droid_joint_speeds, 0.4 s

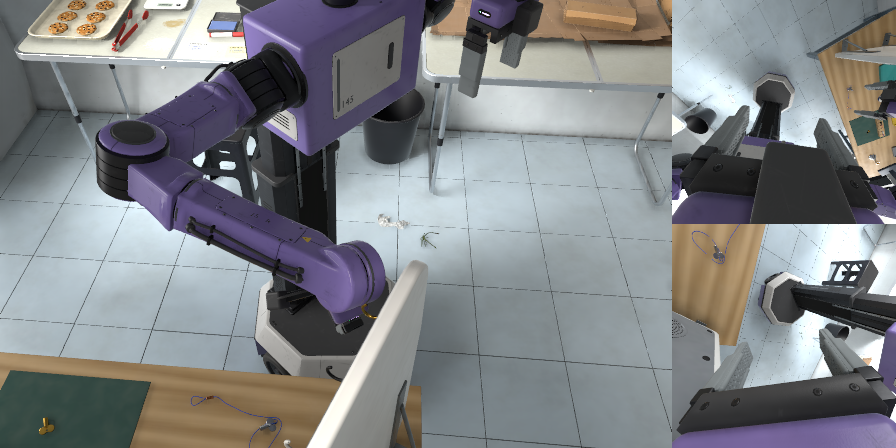R joints 140 70 35 99 84 123 86, 398 -369 336, -41 25 -88, -85 24 46, 94. L joints 155 -8 54 60 27 -122 93, 419 -59 607, 0 0 -100, 0 -100 0, 94. Torso joints 821. Camera 767 -715 1077, -47 46 -75, 71 71 -1

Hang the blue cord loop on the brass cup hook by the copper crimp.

[0.79, 0.93, -0.30, 0.46, -1.34, 1.05, -0.50, 0.00, 0.02, 0.03, 0.00, 0.05, -0.02, 0.03, -0.02, 0.00, 0.001]
